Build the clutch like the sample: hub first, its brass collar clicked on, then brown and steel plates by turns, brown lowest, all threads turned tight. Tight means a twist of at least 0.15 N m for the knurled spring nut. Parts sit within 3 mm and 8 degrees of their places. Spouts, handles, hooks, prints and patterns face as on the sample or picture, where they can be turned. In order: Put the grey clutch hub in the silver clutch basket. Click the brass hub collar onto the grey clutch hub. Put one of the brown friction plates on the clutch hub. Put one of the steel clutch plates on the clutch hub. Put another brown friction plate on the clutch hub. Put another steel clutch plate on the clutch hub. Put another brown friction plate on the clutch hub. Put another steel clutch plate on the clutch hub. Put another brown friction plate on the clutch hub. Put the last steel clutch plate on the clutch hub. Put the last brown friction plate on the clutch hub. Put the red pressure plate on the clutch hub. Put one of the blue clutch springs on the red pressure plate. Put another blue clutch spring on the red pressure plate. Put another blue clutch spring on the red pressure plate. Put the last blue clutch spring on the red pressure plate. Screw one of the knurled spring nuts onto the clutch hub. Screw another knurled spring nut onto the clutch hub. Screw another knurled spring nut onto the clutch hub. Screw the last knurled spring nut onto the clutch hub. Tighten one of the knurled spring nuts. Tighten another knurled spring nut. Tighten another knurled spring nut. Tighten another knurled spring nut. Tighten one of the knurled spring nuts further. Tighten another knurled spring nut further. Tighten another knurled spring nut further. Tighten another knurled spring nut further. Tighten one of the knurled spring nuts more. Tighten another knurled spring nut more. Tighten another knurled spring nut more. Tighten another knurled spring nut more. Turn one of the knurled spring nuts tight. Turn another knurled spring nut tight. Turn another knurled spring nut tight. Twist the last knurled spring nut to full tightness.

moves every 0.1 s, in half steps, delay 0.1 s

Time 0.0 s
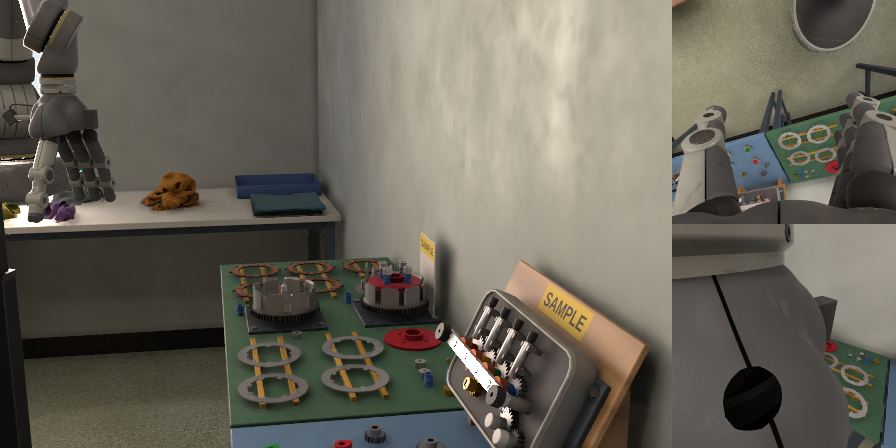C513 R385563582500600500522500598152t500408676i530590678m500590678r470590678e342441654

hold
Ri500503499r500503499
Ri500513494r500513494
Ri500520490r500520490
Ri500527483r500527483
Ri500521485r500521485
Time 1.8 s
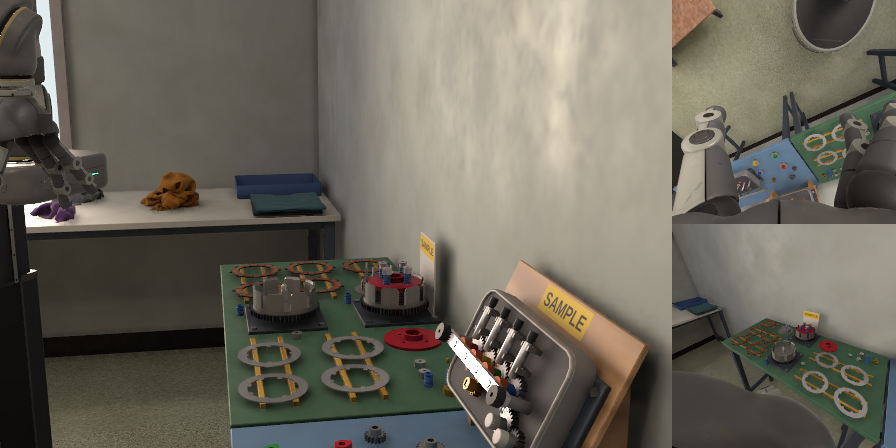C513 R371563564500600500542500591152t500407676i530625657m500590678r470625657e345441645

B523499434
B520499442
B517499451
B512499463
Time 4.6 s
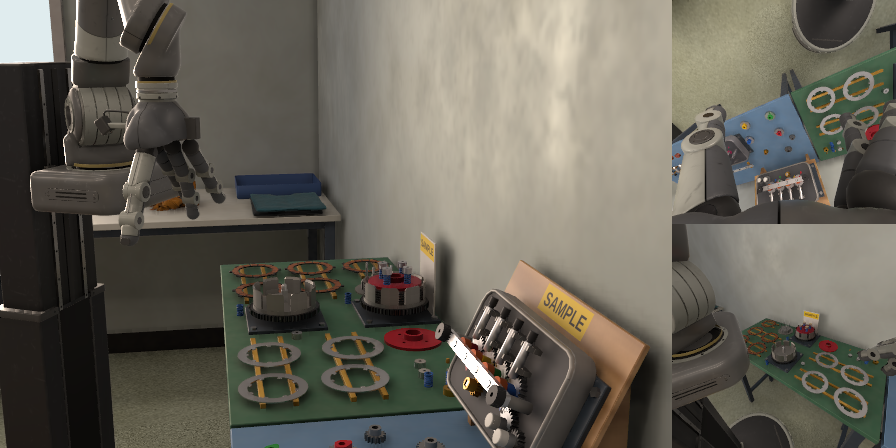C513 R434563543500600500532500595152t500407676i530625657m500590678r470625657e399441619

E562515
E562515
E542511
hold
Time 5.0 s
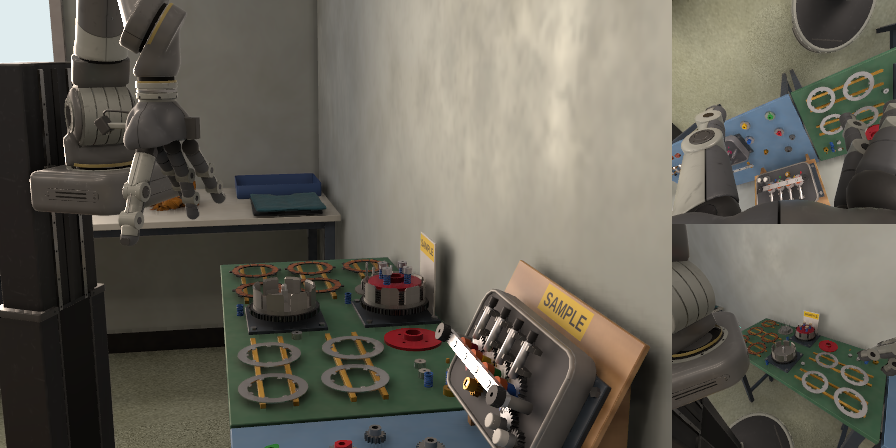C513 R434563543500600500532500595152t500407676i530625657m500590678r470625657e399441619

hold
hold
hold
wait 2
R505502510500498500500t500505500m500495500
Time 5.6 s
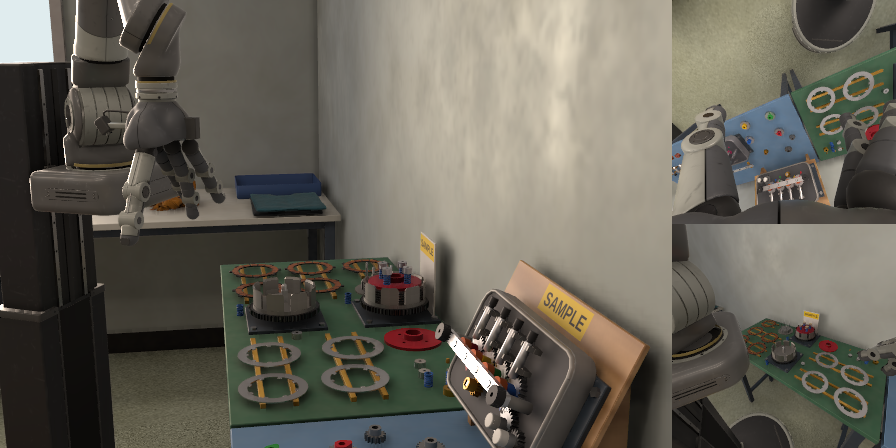C513 R434563543500600500532500595152t500407676i530625657m500590678r470625657e399441619

R510506521500496500500t500512500m500488500
R519512541500492500500t500511500m500489500
R529518560500486500500t500510499m500490499
R538524575500482500500t500508499m500490499
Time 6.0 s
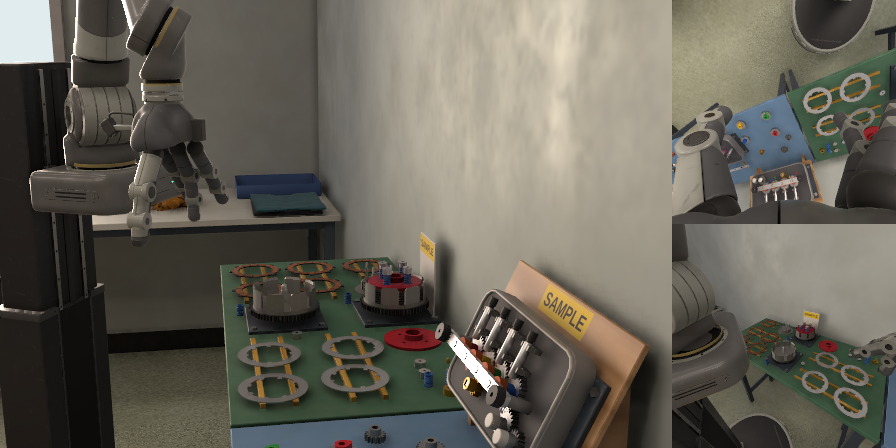C513 R436564547500600500529500596138t500417677i530625657m500579679r470625657e399440621

R545526587500480500500t500507500m500489500
R548528592500480500500t500507500m500488500
R546528593500480500500t500507500m500488500
R546528593500480500500t500507500m500488500
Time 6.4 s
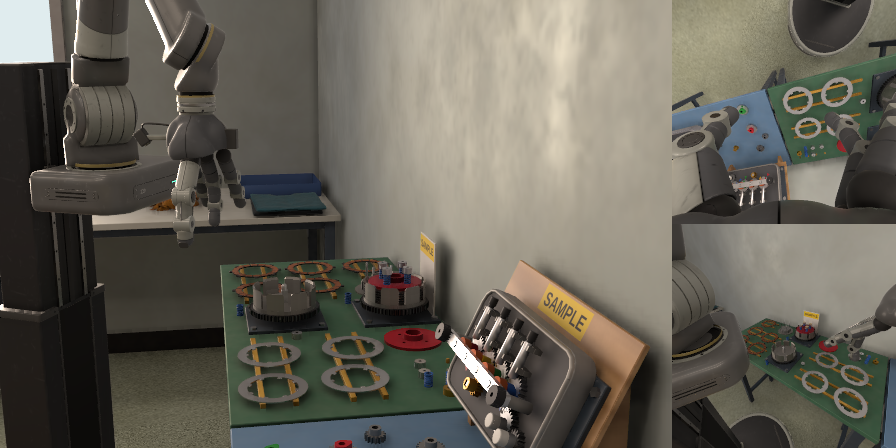C513 R445569563500600500516500599120t500425676i530625657m500568678r470625657e399439627

R546528593502480498500t500508499m500488500
R546528593502480498500t500508499m500495500
R546526591502478500500t500509500m500496500
R546528591502478500500t500509500m500498500
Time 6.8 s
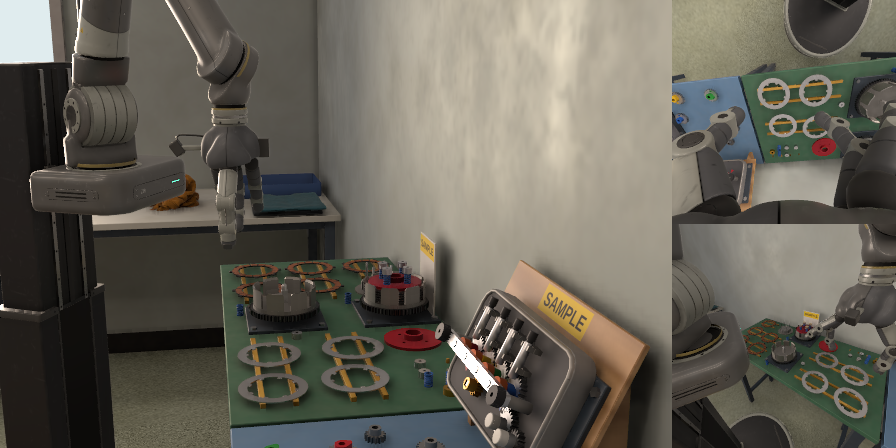C513 R456576586500600499499501600094t500435676i530625657m500553678r470625657e401438631

R548528592500480500500t500510500
R546528593500480500500t500506500i500498502m500487499r500498502
R546528593502480498500t500499500i500501500m500499500r500501500
R546528593502480498500t500502500i500501500m500498500r500501500
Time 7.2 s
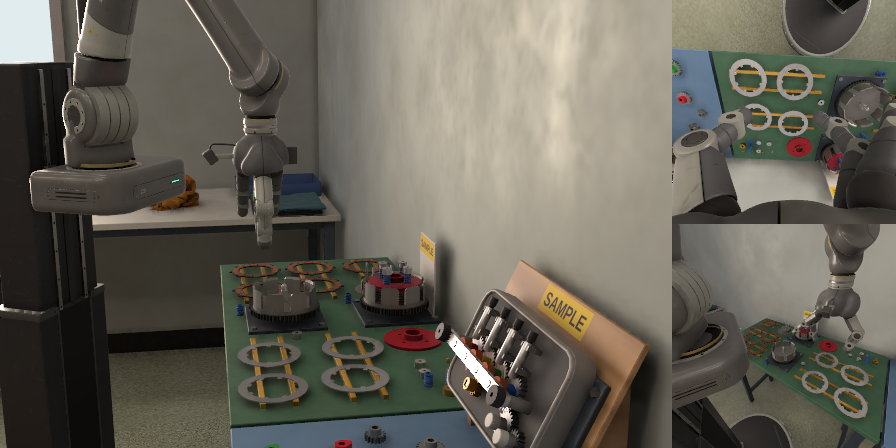C513 R467583607499600499482501598080t500445676i530624657m500548678r470624657e407439633

R546528591502478500500t500503500m500506500
R546528593502478500500
R548528592502480498500m500503500
R546528593502480498500
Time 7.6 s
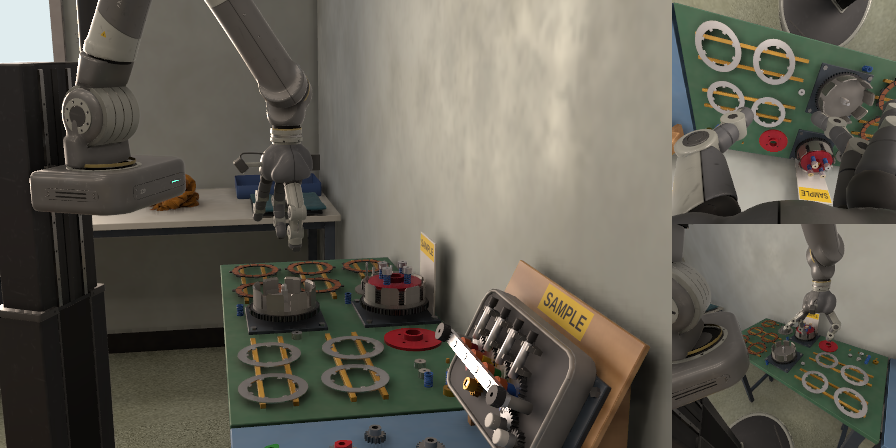C513 R477589628499600500467500594080t500446676i530625657m500549678r470625657e416442634

R546528591500480498500
R546528591500478500500
R546528593502478500500
R546528593502480498500
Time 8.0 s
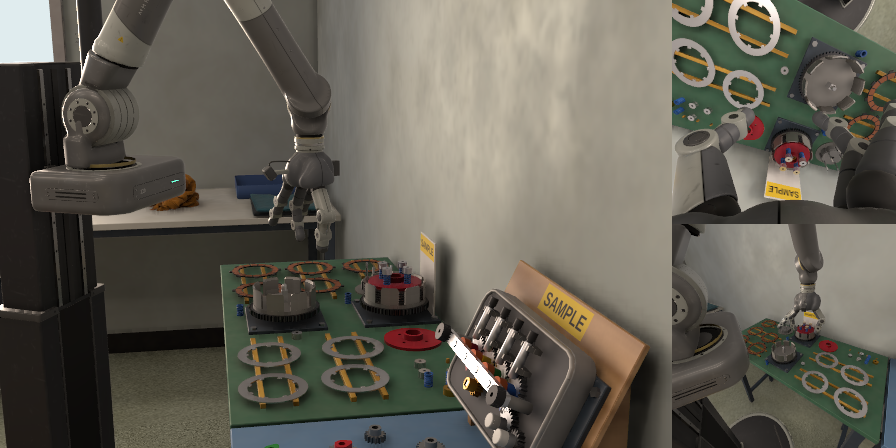C513 R487596648499600499452500588080t500447676i530625657m500550678r470625657e429447639

R546526591502480498500
R546526593500480498500
R548528592500480500500
R548528592502478500500e550540544
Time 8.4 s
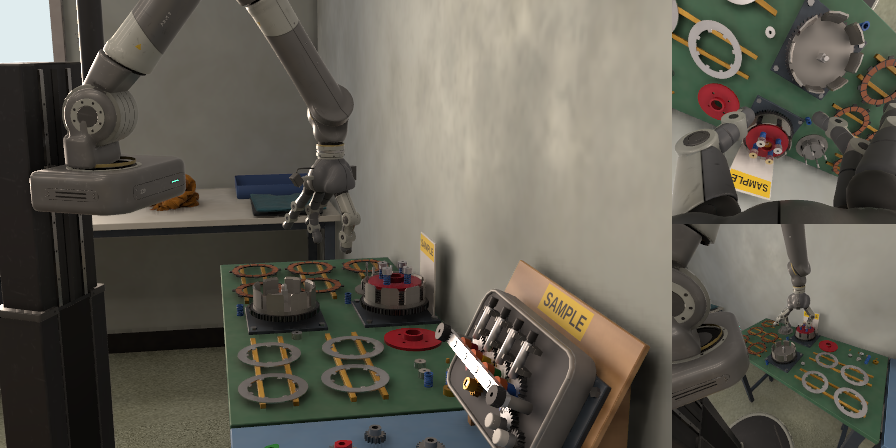C513 R498602669500600499439500579080t500447676i530625657m500550678r470625657e441455646

R546528591502478498500e544542547
R546528591500480498500
R546528591500480498500
R546526593502480498500
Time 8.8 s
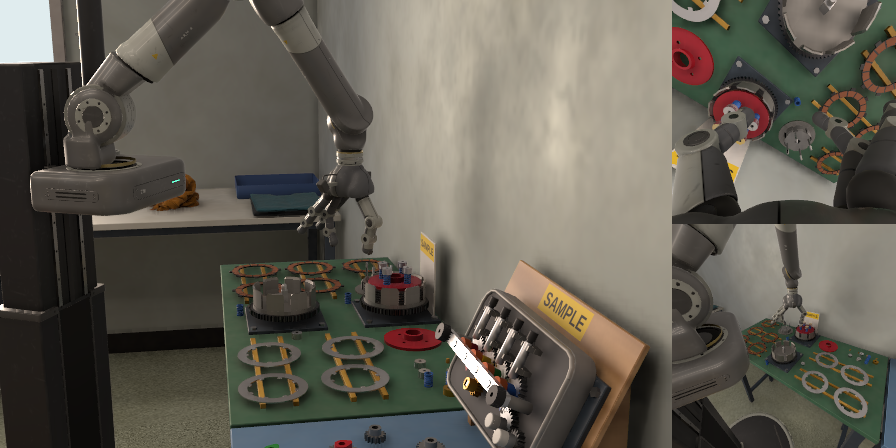C513 R508608689499600499427500568080t500447676i530625657m500550678r470625657e452465656

R546526593502480500500
R546528591500480498500
R545528589500480498500
R539528579502482498500
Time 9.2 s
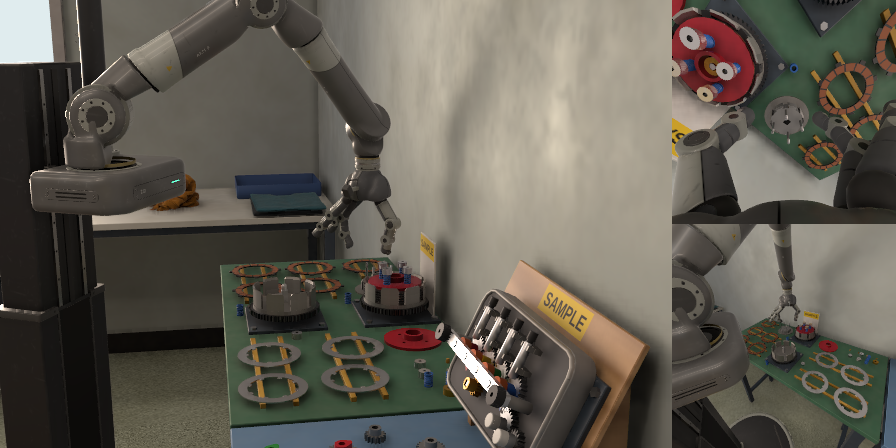C513 R518615710499600499417500556080t500447676i530625657m500550678r470625657e461478666

R531526562502484498500
R519522539502490498500
R510516521502494498500
R505508508
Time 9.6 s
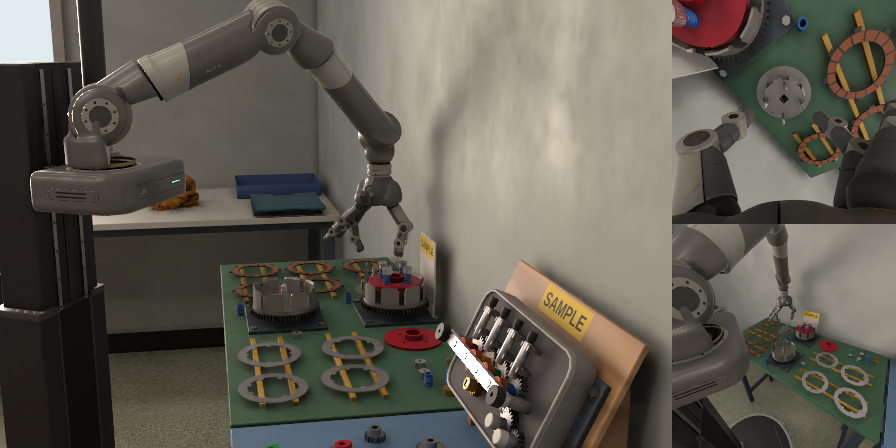C513 R525620724499600500411500546080t500447676i530625657m500550678r470625657e466490674

hold
R500498500500500500500
hold
hold
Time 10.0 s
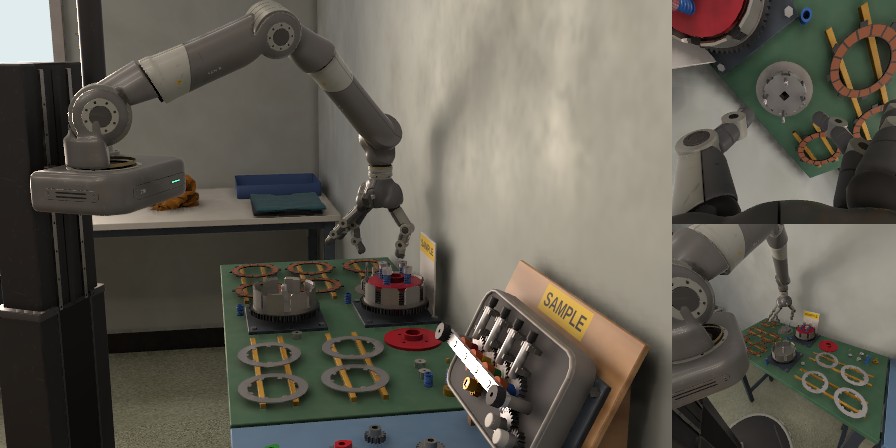C513 R526621725500600500411500545080t500447676i530625657m500550678r470625657e466491675

hold
R500500498
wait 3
R498506498
R496512494
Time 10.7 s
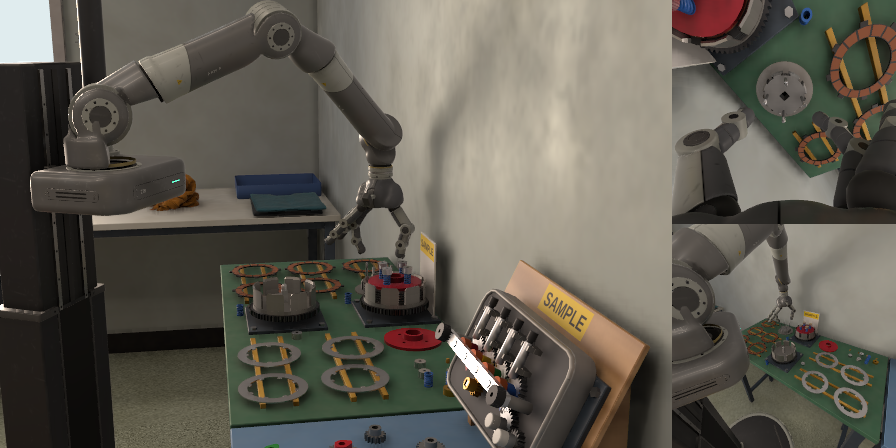C513 R526622725500600500411500545080t500447676i530625657m500550678r470625657e467491675

R496518494
R498520496
R500522498
R500522500
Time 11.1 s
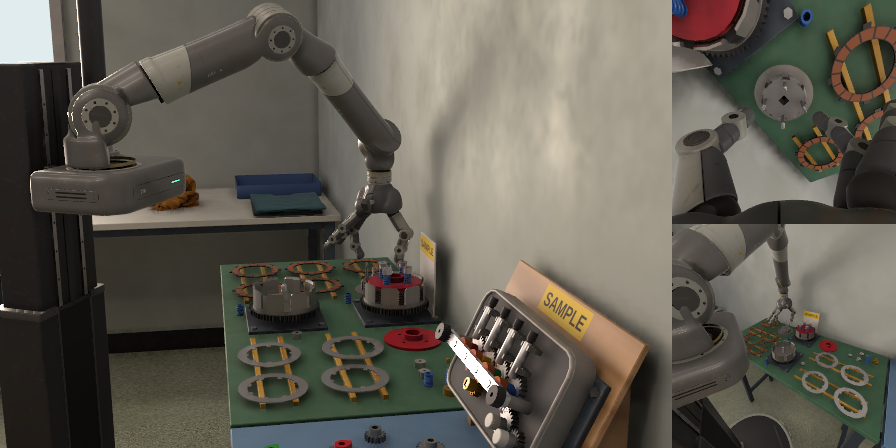C513 R525625724500600500411500545080t500447676i530625657m500550678r470625657e467493675

R500522500
R500522500
R498522500
R500522500
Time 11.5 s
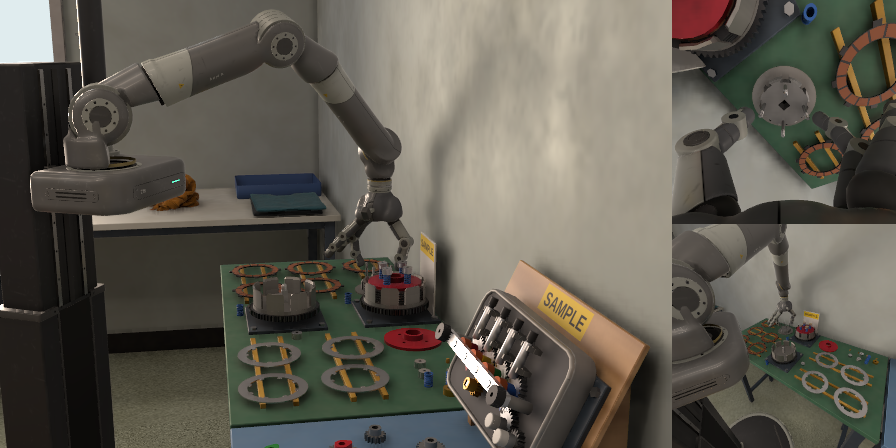C513 R525630724500600500411500545080t500447676i530625657m500550678r470625657e469497675

R500518500
R500514500
R500508500
hold
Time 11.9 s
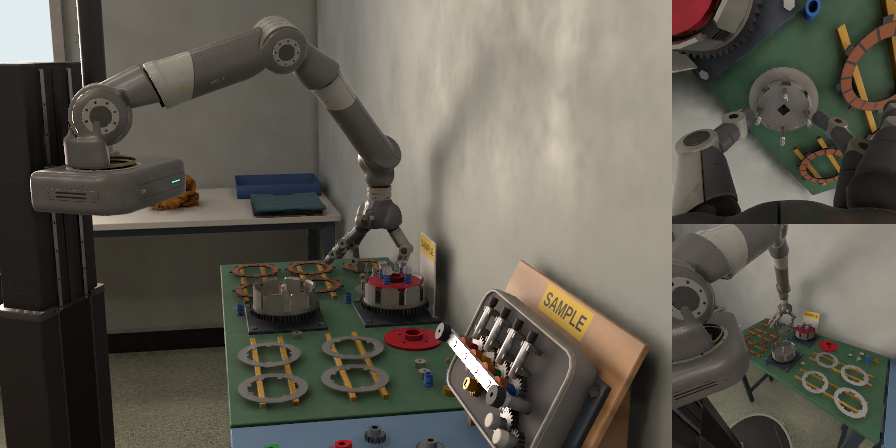C513 R525634724500600500411500545080t500447676i530625657m500550678r470625657e469499676

hold
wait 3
Rt500508494m500492493
Rt500512489m500488488
Rt500512487m500493492
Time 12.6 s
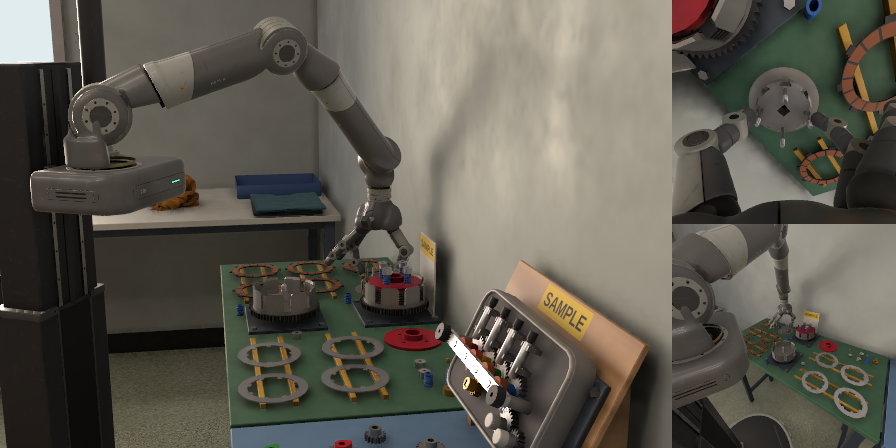C513 R525635724500600500411500545070t500452673i530625657m500545674r470625657e470500676

Rt500506498i500499501m500495501r500499501
Rt500509503i500495505m500483501r500495505
Rt500514502i500493506m500472496r500493506
Rt500518499i500493506m500469493r500493506
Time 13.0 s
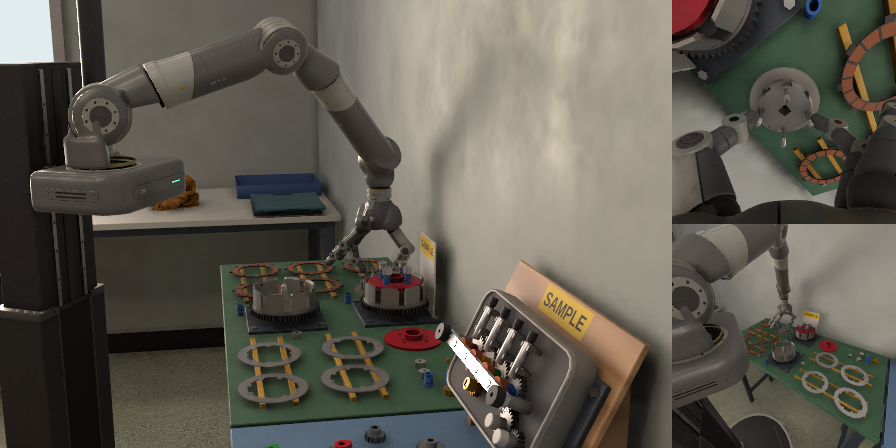C513 R525635724500600500411500545066t500455670i530622659m500544672r470622659e470500676

Rt500519495i500492506m500470490r500492506
Ri500492506r500492506
R500502498i500492506r500492506
Ri500492505m500471491r500492505
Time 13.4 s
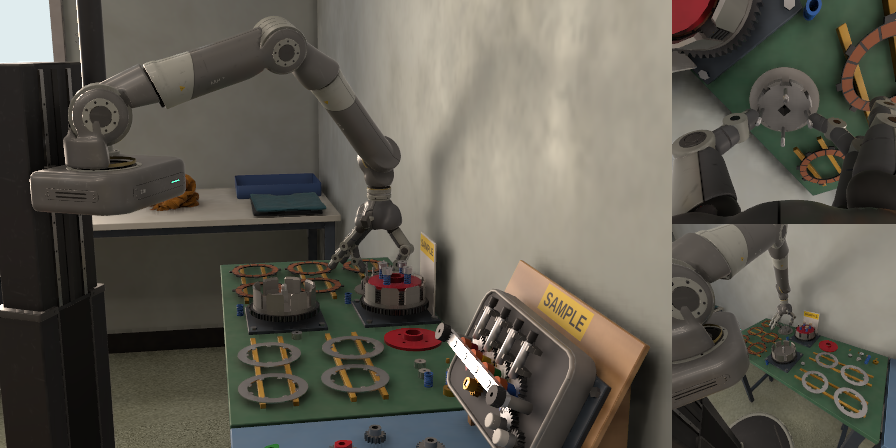C513 R525635724500600500411500545065t500455671i530613667m500543672r470613667e469499676

R500496498i500492505r500492505
R500488500
R498476498500502500500i500494503r500494503
R494466495500508500500
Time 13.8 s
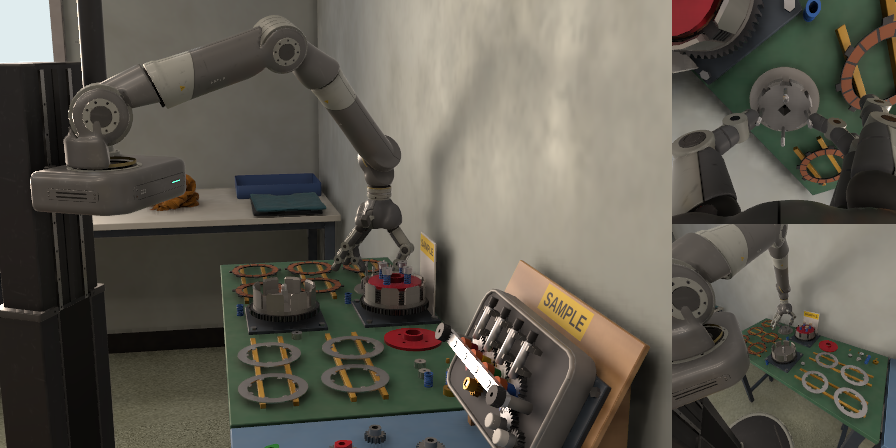C513 R525633724500600500411500545065t500455670i530604672m500543672r470604672e469499676

R483456483502516500500i500495502r500495502
R469450470502528500500i500495502r500495502
R454446454500538500500
R439446441500544502500i500496502r500496502
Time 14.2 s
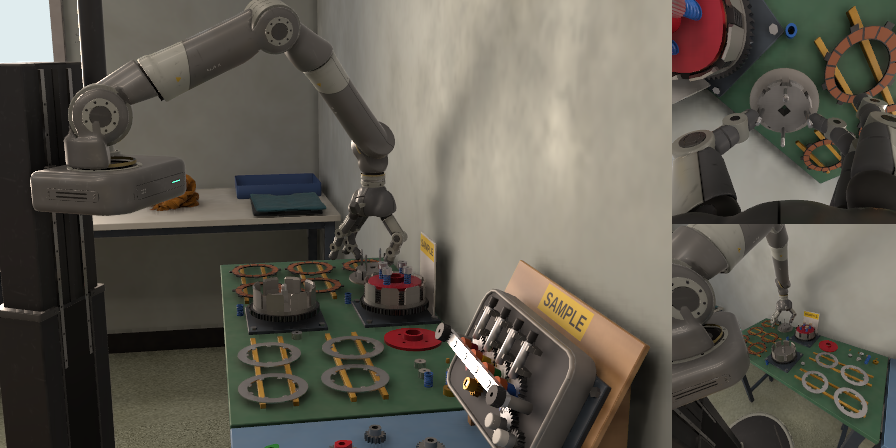C513 R520624719501600500419500559065t500455670i530597675m500543672r470597675e466489673

R432448435500548502500e450416478
R432448433498548502500
R432448435498548502500
R432448435500548502500
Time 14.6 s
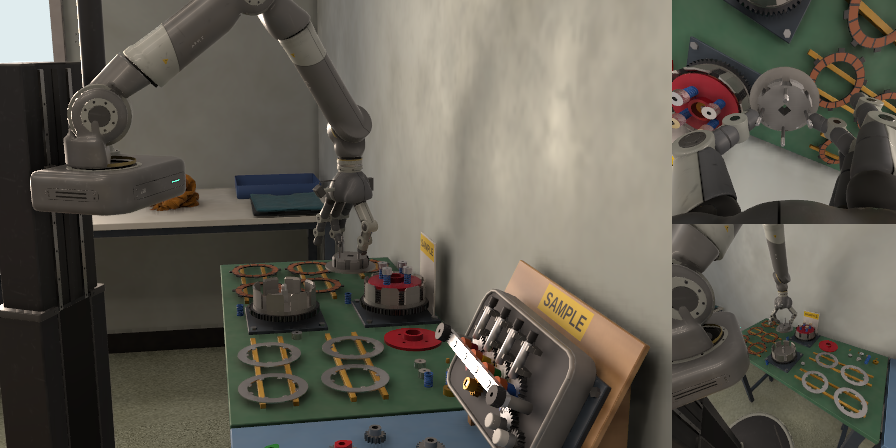C513 R506613705501600500446500584065t500455670i530594676m500543672r470594676e455470668

R432448433500548502500
R432448431498548502500
R430450436498548502500
R432450435500548502500
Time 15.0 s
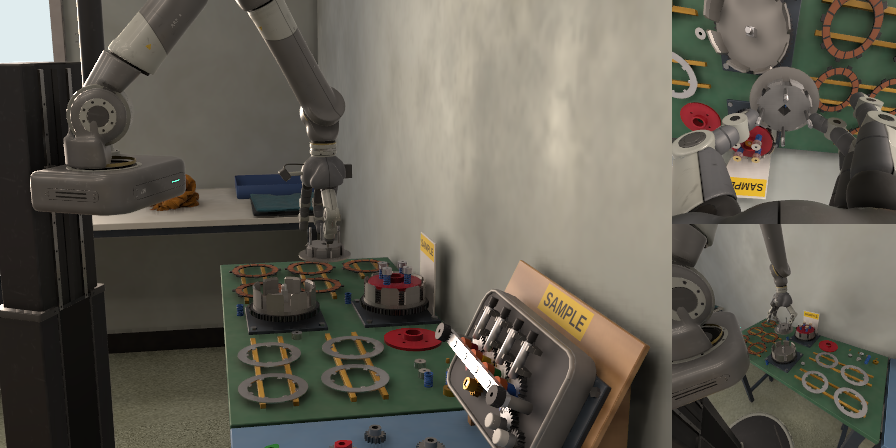C513 R491602690501600500481500598065t500455670i530594677m500543672r470594677e440455662

R434456435500550502500
R437464437498552502500
R446486448498548502500
R461514463500542502500
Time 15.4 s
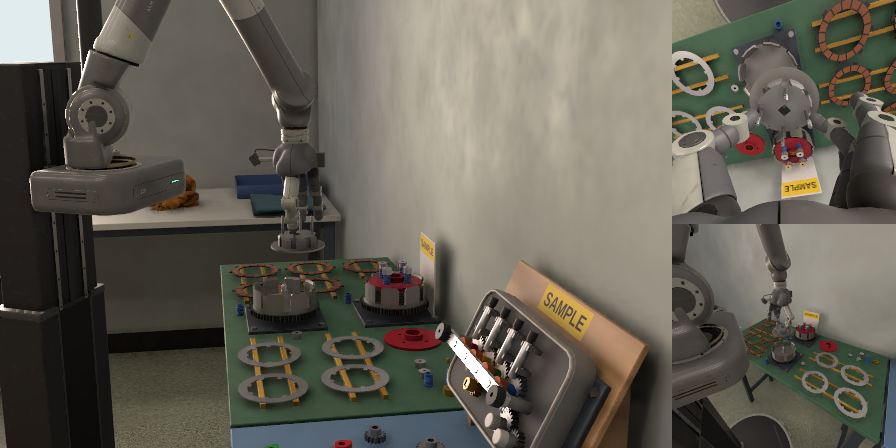C513 R476594677501600500520500598065t500455670i530594677m500543672r470594677e423444656

R478536476500536502500
R489546487498530502500
R491550493498526502500
R494550497500524500500
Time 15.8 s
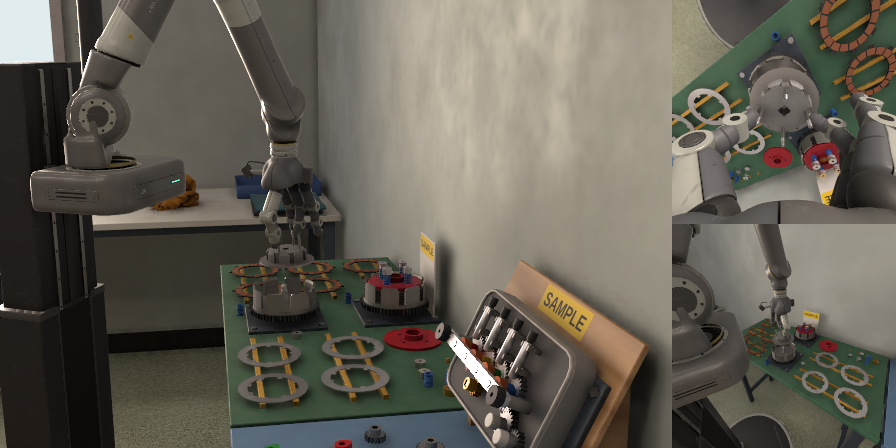C513 R471602672500600500546500589065t500455670i530594677m500543672r470594677e425445657

R496542496500520500500
R496530496500514500500
R498516498500508498500
R498504498500504498500
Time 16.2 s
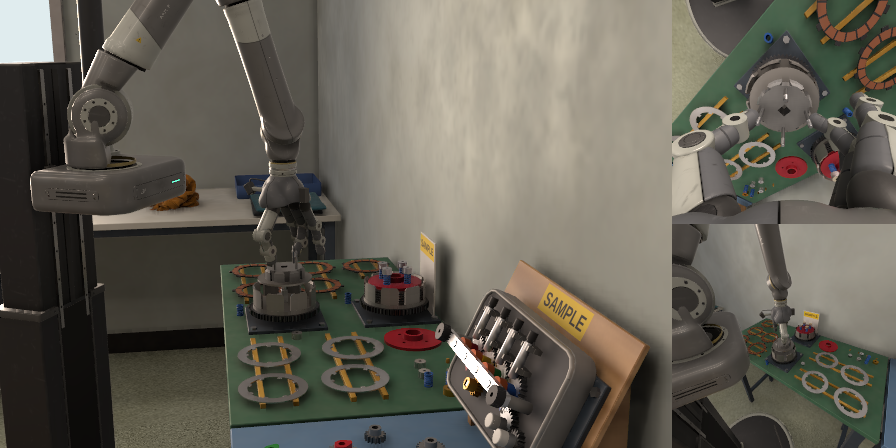C513 R470611671499600500558500582065t500455670i530594677m500543672r470594677e434450660

hold
hold
hold
hold
